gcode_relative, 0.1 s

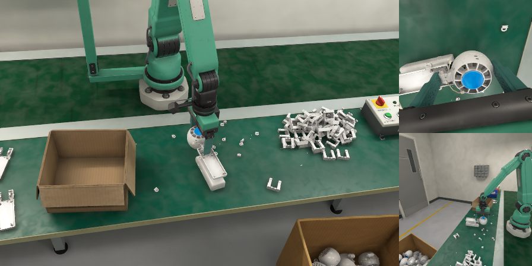R 289 68 70, 0 0 -100, -98 -20 0, 90. Camera 1070 -160 952, -66 19 -73, 20 98 7

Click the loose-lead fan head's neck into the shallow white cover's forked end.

G91 G1 X0.0 Y0.0 Z0.0 A0.0 B0.0 C0.0 S80.6
